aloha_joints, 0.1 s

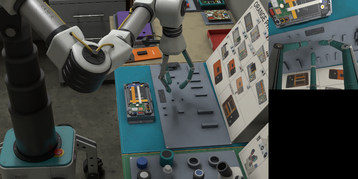R joints 53 45 -72 115 59 -91 15, 522 -171 54, 7 0 -100, 65 76 5, 37, tips 0 -23 200, 22 13 200, -22 13 199. Torso joints 392. Base. Camera 343 -1325 958, 3 78 -62, 100 -5 0
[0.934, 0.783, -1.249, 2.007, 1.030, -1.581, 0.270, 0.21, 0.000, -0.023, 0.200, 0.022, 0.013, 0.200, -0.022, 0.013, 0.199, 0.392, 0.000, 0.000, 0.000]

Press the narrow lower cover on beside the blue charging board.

[0.959, 0.804, -1.285, 2.026, 1.063, -1.571, 0.060, 0.14, 0.000, -0.015, 0.197, 0.012, 0.007, 0.197, -0.012, 0.007, 0.196, 0.392, 0.000, 0.000, 0.000]
